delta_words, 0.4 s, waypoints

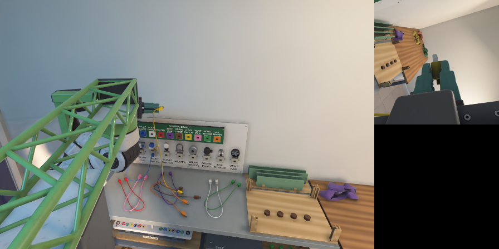R -148 393 1052, 99 5 9, 6 -99 -10, 15. Base. Camera 930, 0 42 91, 100 0 0

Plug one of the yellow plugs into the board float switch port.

R left 18 up 90 near 19 tipnear 5 ccw 1 tipright 6 close 15 B500500500
